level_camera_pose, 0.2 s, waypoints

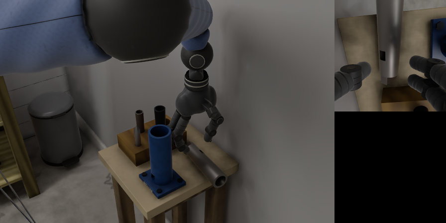R 59 644 802, 0 100 3, -91 1 -42, 54, tips 0 -39 176, 15 37 178, -15 37 178. Camera 1459, -2 56 83, 100 3 0
R515661450500600503409501458054t500500500i500500500m500500500

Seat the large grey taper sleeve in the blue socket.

R517657446494599515409500458054i500499500m500499500
